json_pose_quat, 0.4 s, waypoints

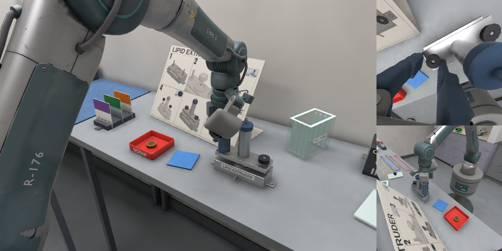R 593 -180 78, 0 0 -100, -91 -42 0, 36. Camera -7 -267 473, 84 26 -47, 28 -96 -4
{"arm": {"position": [0.593, -0.180, 0.078], "rotation": [0.000, 0.843, -0.538, -0.001], "gripper": 0.036}}

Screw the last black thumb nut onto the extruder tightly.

{"arm": {"position": [0.595, -0.182, 0.078], "rotation": [0.001, 0.874, -0.486, 0.001], "gripper": 0.022}}
